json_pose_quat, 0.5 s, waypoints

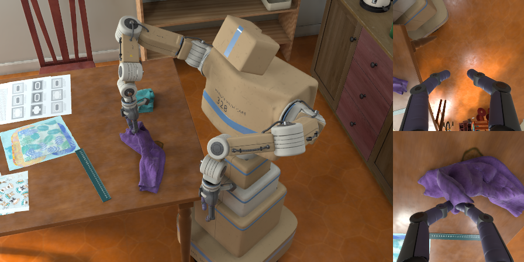R 362 -322 883, -1 1 -100, 20 98 0, 0, tips 0 -16 144, 0 0 145. L 449 205 936, 7 -3 -100, 49 87 1, 30, tips 0 24 146, 0 -23 147. Base. Camera 1100 829 2265, -48 -50 -72, -73 69 1
{"right": {"position": [0.362, -0.322, 0.883], "rotation": [0.003, -0.099, -0.995, -0.003], "gripper": 0.000, "thumb": [0.000, -0.016, 0.144], "index": [0.000, 0.000, 0.145]}, "left": {"position": [0.449, 0.205, 0.936], "rotation": [0.040, 0.252, 0.967, -0.004], "gripper": 0.030, "thumb": [0.000, 0.024, 0.146], "index": [0.000, -0.023, 0.147]}, "base": [0.000, 0.000, 0.000]}

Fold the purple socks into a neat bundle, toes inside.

{"right": {"position": [0.360, -0.384, 0.822], "rotation": [0.004, 0.031, -0.999, -0.033], "thumb": [0.000, 0.013, 0.129], "index": [0.000, -0.038, 0.113]}, "left": {"position": [0.449, 0.204, 0.937], "rotation": [0.040, 0.252, 0.967, -0.003], "index": [0.000, -0.024, 0.147]}}
